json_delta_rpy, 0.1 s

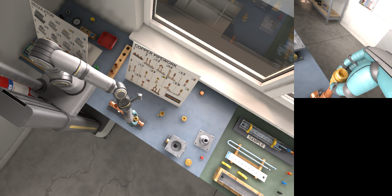R 77 -427 228, 18 -32 -93, -90 -43 -2, 21, tips 13 22 104, 18 57 105, 4 56 106. Base. Camera 38 -504 1176, 17 9 -98, 53 -85 2

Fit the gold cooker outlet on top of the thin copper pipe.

{"arm": {"position": {"x": -0.2, "y": 0.2, "z": -2.3}, "grip": 0.08}}
